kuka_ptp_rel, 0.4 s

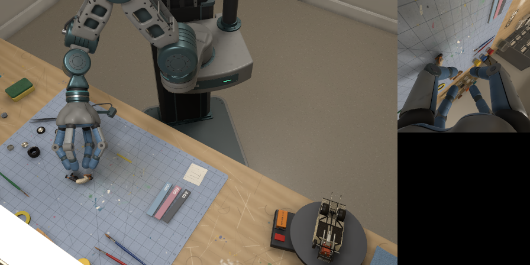R joints 26 73 20 134 -58 14 -59, 440 -383 903, 81 -14 -57, 53 -24 81, 44, tips 0 -31 158, 32 0 158, 0 32 158, -32 0 158. Torso joints 517. Camera 1000 -190 1758, -56 13 -82, 22 97 0

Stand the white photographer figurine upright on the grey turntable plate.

PTP_REL {A1 -16.06, A2 12.63, A3 -3.08, A4 1.45, A5 8.69, A6 -11.73, A7 18.09}
GRIP(43.7)
SET_torso({t1 1.5})
